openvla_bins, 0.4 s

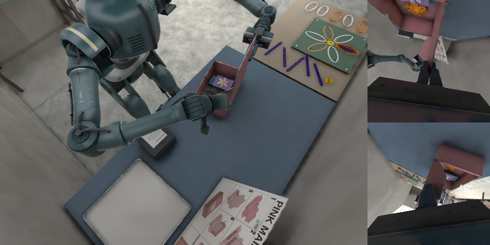R 145 -84 697, 56 -20 80, -81 6 58, 0. L 268 -269 780, -44 89 -13, 88 39 -28, 6. Base. Camera 782, -4 -44 -90

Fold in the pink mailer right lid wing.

112 102 156 128 128 128 1 116 124 133 115 153 115 13 128 128 128
